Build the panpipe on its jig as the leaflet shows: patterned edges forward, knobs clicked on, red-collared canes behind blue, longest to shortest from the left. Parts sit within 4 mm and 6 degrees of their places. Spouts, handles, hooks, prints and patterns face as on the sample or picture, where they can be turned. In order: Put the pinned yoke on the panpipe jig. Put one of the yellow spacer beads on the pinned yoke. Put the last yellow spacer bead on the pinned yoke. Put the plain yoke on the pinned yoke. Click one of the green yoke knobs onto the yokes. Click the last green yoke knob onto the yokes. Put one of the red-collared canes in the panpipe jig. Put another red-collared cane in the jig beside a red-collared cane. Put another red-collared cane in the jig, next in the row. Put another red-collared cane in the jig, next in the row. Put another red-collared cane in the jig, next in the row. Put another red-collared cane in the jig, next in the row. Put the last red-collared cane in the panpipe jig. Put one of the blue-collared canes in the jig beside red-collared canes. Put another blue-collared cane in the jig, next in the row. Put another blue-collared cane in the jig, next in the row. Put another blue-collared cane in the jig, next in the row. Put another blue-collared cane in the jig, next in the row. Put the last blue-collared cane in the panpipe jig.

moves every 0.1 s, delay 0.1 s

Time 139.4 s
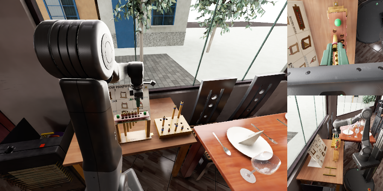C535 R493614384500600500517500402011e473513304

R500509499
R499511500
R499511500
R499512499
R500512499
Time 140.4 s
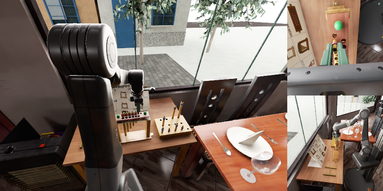C535 R493625384500600500517500402011e473515310

R500510499500500500510
R500505499500500500506
hold
hold
hold
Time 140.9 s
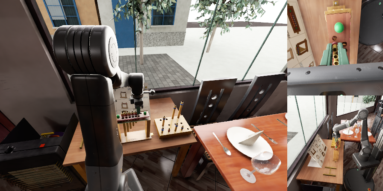C535 R493629384500600500517500402017e473515313

hold
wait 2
R499491499
R501482499
R510476499500503500500
R522477499500506500505
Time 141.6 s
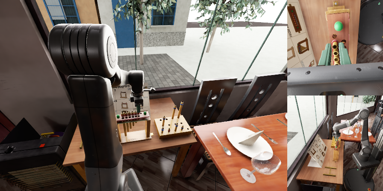C535 R493625384500600500517500401017e474515310

R536493498500506500500
R545511498500506500500
R549521499500506500500
R549522499500506500500
R549522498500506499500
